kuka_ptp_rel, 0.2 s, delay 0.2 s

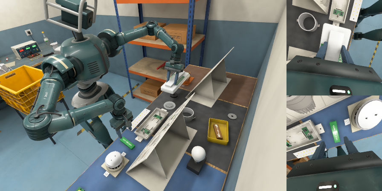R joints 81 56 -98 120 -102 79 -98, 378 -213 102, 1 1 -100, -28 -96 -1, 60. L joints 102 50 -113 91 117 -67 113, 490 214 178, -6 -35 -94, -99 17 0, 43. Torso joints 427. Base. Camera 772 -630 754, -41 68 -61, 89 45 -10

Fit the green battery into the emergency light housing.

R: PTP_REL {A1 -1.92, A2 -0.24, A3 -0.94, A4 -1.06, A5 -2.06, A6 -1.80, A7 -0.52}
R: GRIP(48.2)
L: PTP_REL {A1 -0.02, A2 -0.05, A3 0.00, A4 -0.06, A5 0.02, A6 -0.01, A7 -0.01}
L: GRIP(33.5)
